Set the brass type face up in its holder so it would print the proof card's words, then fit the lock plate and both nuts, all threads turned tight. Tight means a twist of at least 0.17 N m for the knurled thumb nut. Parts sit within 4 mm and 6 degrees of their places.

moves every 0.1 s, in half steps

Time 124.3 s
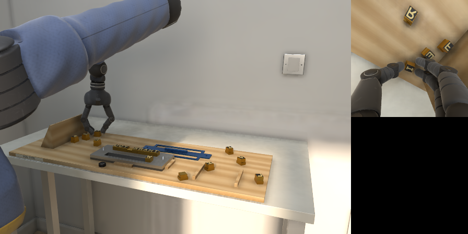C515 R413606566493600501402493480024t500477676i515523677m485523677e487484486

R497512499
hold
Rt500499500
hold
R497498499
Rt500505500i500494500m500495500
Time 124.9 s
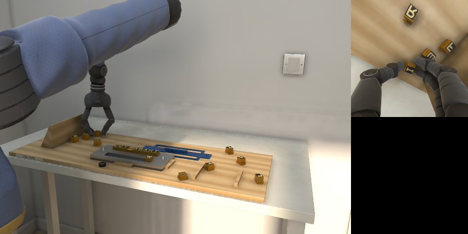C515 R413607566493600501402493480028t500474677i515525679m485525678e487485486

Rm500494500
R496498498t500505500i500493500m500494500
R496498498500502500500t500505500i500493500m500494500
Rt500505500i500493500m500494500
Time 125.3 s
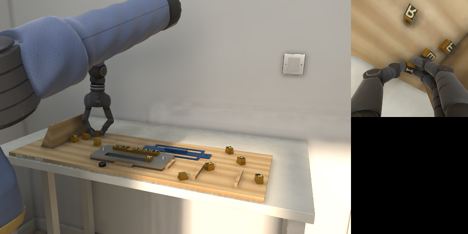C515 R413607566493600501402493480016t500480677i515517679m485519679e487486486

Rt500500499i500493499m500499499
Ri500493499
Ri500494500
Rt500505499i500499499m500495499
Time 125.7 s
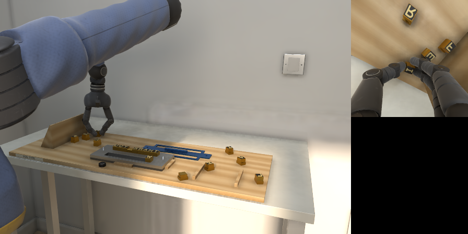C515 R413608566493600501402493481012t500479676i515509678m485519678e487486486

Rt500507499i500499499m500493499
hold
hold
hold
hold
Rm500493497
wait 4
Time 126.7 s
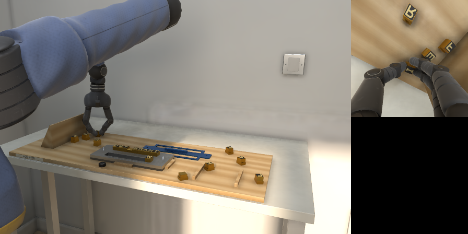C515 R413607566493600501402493481010t500481677i515508677m485519679e487486486

R497498499502498499500
R497496499
R497486499
R498474497500502500500
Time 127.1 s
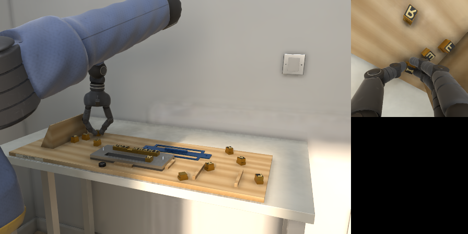C515 R413606566493600501402494480010t500481677i515508677m485519679e487485486

R508458486500510500500
R520448470500518500500e531474473
R535456448499532503500e559486459
R549474428500546504500e584502445
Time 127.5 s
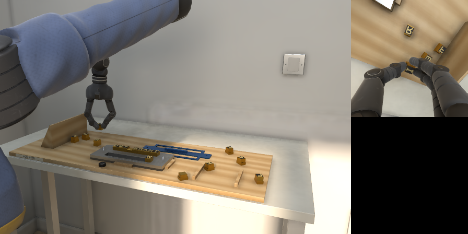C515 R417598560493600503400493493010t500481677i515508677m485519679e495480480

R567490408502560503500e605518430
R575496394502570503500e615522415
R580500387503574505500e614522405
R581498384502576503500e608520399
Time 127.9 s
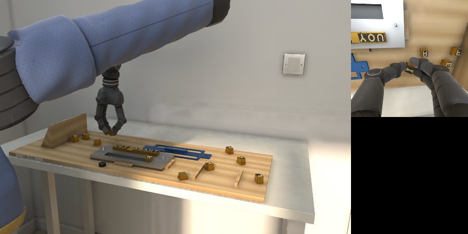C515 R436597536493599510413489547010t500481677i515508677m485519679e519483462

R581498384502576503500e597518396
R579498385504576502500e585518396
R579500385503574501500e579512392
R579498388503574501500e567500392
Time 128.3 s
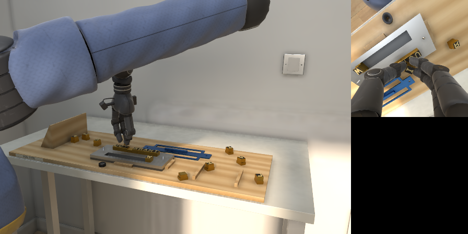C515 R454597511498599516451485586010t500481677i515508677m485519679e538486439

R572498396503570501500e543468402
R565498408502562499500e520440415
R549502428501548497500e514456436
R533508449499534498500e515488457
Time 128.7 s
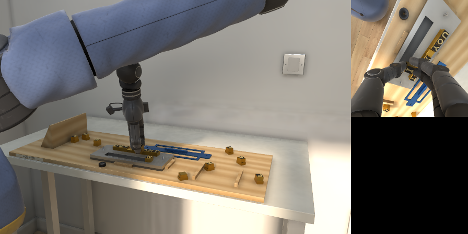C515 R467598494505598518490482598010t500481677i515508677m485519679e545478420

R519514473499518498500
R507514489499508498500
R500508496
hold
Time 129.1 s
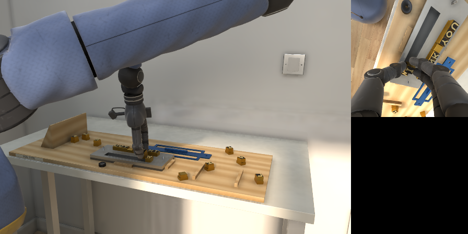C515 R469600491507598517496483598010t500481677i515508677m485519679e546479418

hold
R498502497497500499500
R501506497496500500500
R499508498
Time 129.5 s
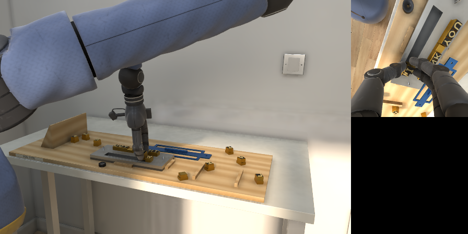C515 R469602491506599515496485599010t500481677i515508677m485519679e546479419

R497506499
R496504498
R495500496500500500500
R496500498495500503500
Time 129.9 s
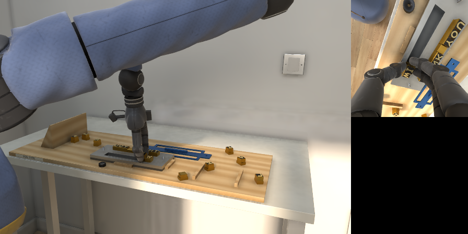C515 R469603490506599515496485599009t500482677i515508677m485519679e546480419

R498500501489500504500
R501500502487500505500
R501500502487500505500
R501500502490500503500
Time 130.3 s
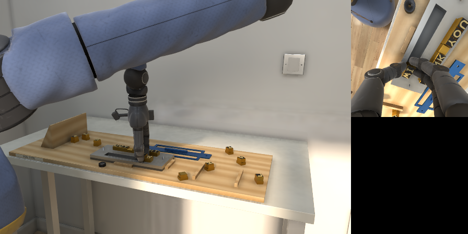C515 R470604491502600506496494600009t500482677i515508677m485519679e546481421

R498500501494500501500
R497500499496500500500
hold
R497498499
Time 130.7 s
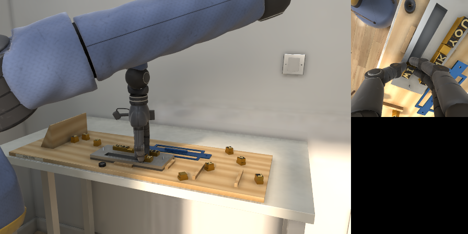C515 R470604491502600503496497600009t500482677i515508677m485520679e545481422

hold
Rt500503499m500495499
Rt500501500m500498500
R497498499502502499500t500499500i500501500m500501500
Rt500498500i500503500m500502499
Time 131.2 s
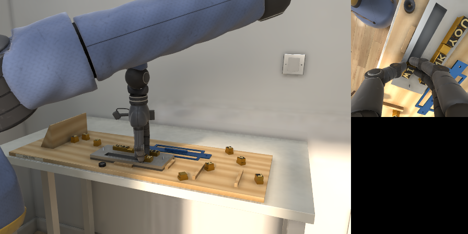C515 R470604491502600504497496600011t500482677i515509677m485521679e545481422

R497498499500500500500t500496500i500504500m500503499
R499490498t500495500i500505500m500504499e502494492
R503478501t500488500i500515501m500508500
R515466505t500492500i500514501m500504500
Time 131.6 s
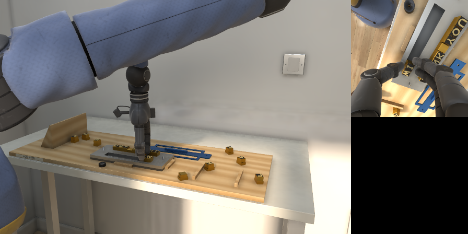C515 R470602491502600503497497600022t500476677i515516678m485526678e545479421

R529464511t500496500m500501500
R555474519501500502500i500505500
R577486525t500501500e521510453
R600496533501502502500e521514453
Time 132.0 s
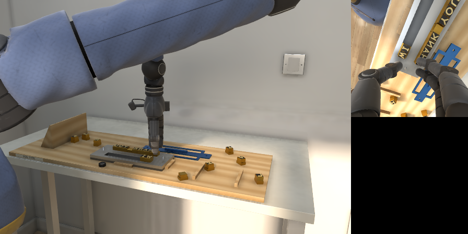C515 R484597496501600504497496600032t500472677i515526678m485527678e548479413

R612496539e521516456
R621496541e519518464
R623496542503500501500e515518470
R623496542503502501500e512516477
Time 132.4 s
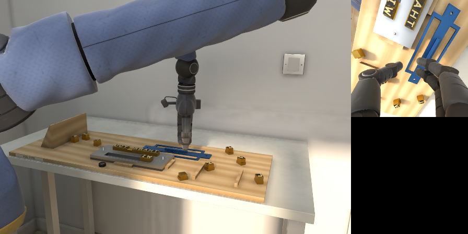C515 R507597504499600504498496600032t500472677i515527678m485527678e551482405

R625496541e507514489
R623496542e504514500
R621496541502500499500e502514508
R609498537503502501500e500510512
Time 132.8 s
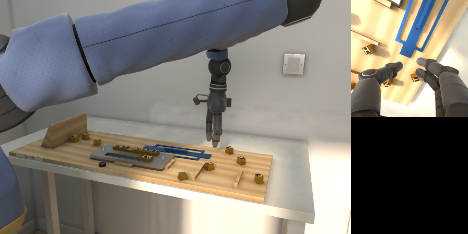C515 R537597514497600505499495600032t500472677i515527678m485527678e552484405

R592498532
R570500525
R548506519
R525510511
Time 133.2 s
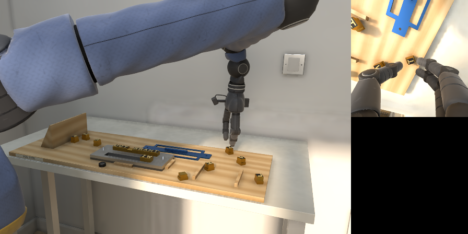C515 R552599519497600505499495600032t500472677i515527678m485527678e552485408

R509512504
R500506500
R497500499502500499500
hold
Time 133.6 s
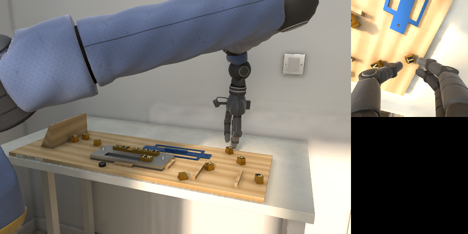C515 R552600520497600506499494600032t500472677i515527678m485527678e552487408

hold
R496508500m500499500
R494520501t500503499i500497499m500497499
R496524500t500502500i500498500m500498500
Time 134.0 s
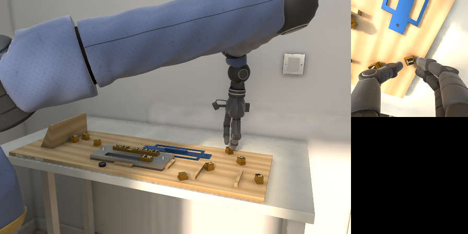C515 R552603520497600506499494600030t500473676i515525678m485526678e552488409

R497522499t500503499m500498499
R496516498t500504499i500497499m500496499e500508507
R495510499t500500501i500499500m500499500
R496502500t500499501m500501501
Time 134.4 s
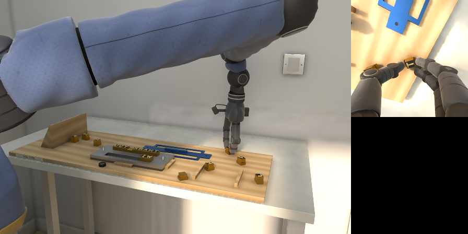C515 R552607520497600506499494600025t500475676i515524678m485523678e552489409

Rt500498501i500501501
Rm500501500
hold
Rt500504500i500496500m500495500
Rt500505500i500494500
Rt500505500m500495500
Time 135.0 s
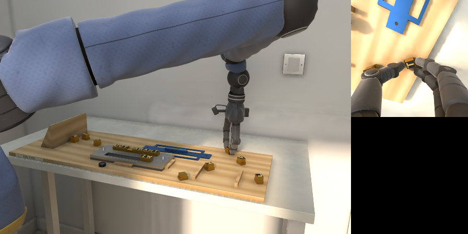C515 R552607520497600506499494600021t500477677i515521678m485521678e552489409

R497496499500502500500t500505500i500494500m500495500
Rt500505500i500499500m500495500
Rt500501500m500495500
Rt500500499m500495500
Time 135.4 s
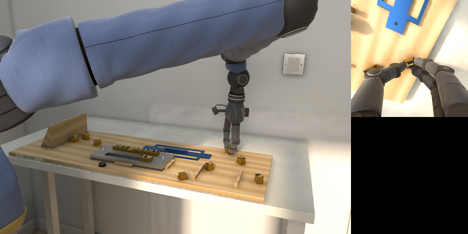C515 R552607520497600506500494600014t500481677i515520679m485516678e552489409

Rm500495500
Rm500495500
R499496498m500494500
Rt500502499i500497499m500499499
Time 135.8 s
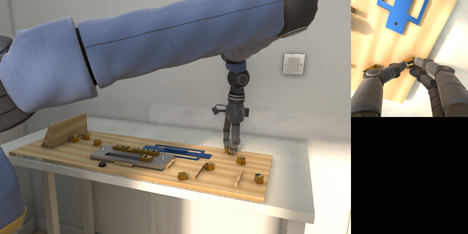C515 R552607520497600506500494600013t500480676i515520679m485511678e552489409

Rt500505498i500495498m500498498
R497496499i500494498
hold
hold
hold
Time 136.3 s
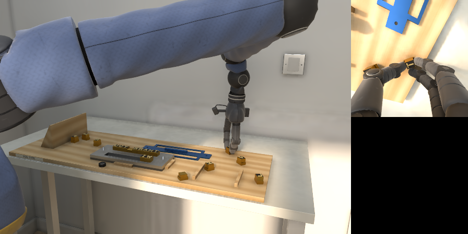C515 R552607520497600506500494600010t500481676i515519678m485508676e553489409

hold
hold
R497494499500498500500
R497486499
R495474499502498499500
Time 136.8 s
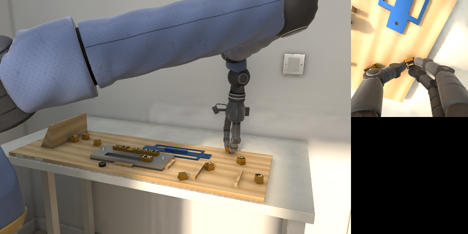C515 R552606520497600506499494600010t500481676i515519678m485508676e552489409

R484458496502490499500
R469448490500478500500
R448456486500460500500
R428474479501444502500e497478488
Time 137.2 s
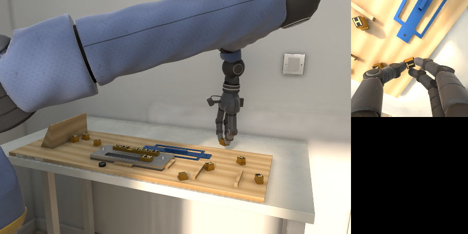C515 R544598518496600506477493597010t500481676i515519678m485508676e552485406

R409488474502428503500e497480490
R394494471502416503500e497484495
R386496471502412503500e495486503
R385496469501410506500e491484512
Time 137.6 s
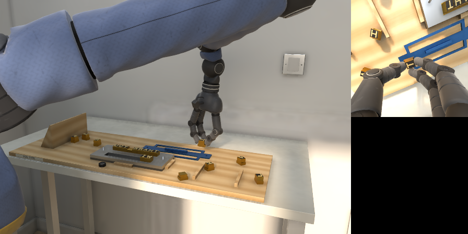C515 R522597512491600504426490566010t500481676i515519678m485508676e551480404

R385496469500410507500e487482521
R385496469499410505500e483480531
R384496470499410505500e475476544
R383498468497408506500e472474551
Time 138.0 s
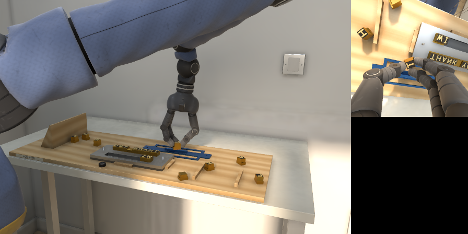C515 R501597505488599497402488514010t500481676i515519678m485508676e547474410

R384498470496408505500e464472562
R386498471496410505500e458470568
R392496472496418505500e455472567
R404496474495428503500e455472563
